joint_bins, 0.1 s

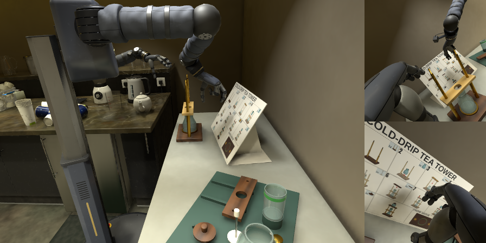R joints 89 29 -115 109 47 -85 122, 523 -135 1090, 0 -1 -100, 85 -52 0, 67, tips 15 6 124, 24 88 125, 6 88 125, -10 40 66, -21 39 60. L joints -17 48 20 120 108 -60 -47, 405 256 1189, 20 -52 -83, -53 65 -54, 96, tips 15 12 123, 21 -106 124, 4 -106 125, -13 -107 122, -28 -104 102. Torso joints 923. Camera 27 -992 1383, 34 86 -37, 92 -39 -7

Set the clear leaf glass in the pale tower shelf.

128 142 125 136 121 132 125 180 128 128 128 128 128 128 128 128 128 128 128 128 128 128 128 128 128 128 128 128 128 128 255 128 128 128 128 128 128 128 128 128 128 128 128 128 128 128 128
